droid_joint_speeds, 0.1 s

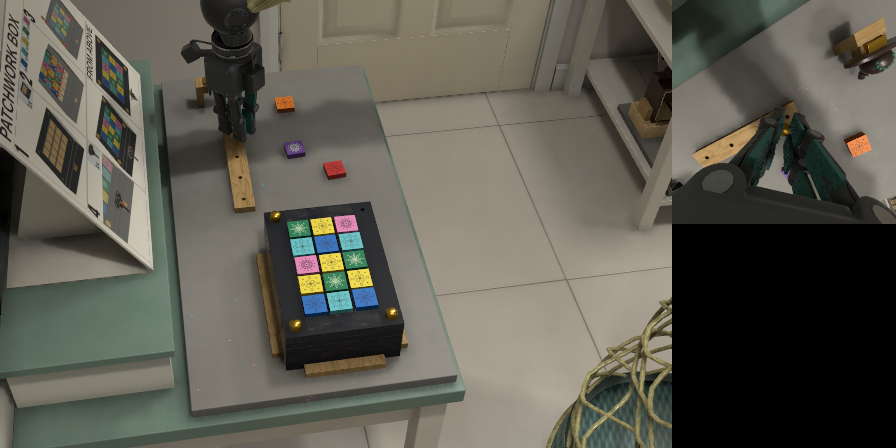R joints 124 12 29 72 -34 -62 52, 914 -136 866, 0 0 -100, -44 -90 0, 11. Torso joints 486. Camera 612 1012 1916, 8 -67 -74, -99 -15 3

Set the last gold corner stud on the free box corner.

[0.27, -0.04, 0.05, 0.47, 0.00, 0.13, 0.29, 1.00, 0.003]
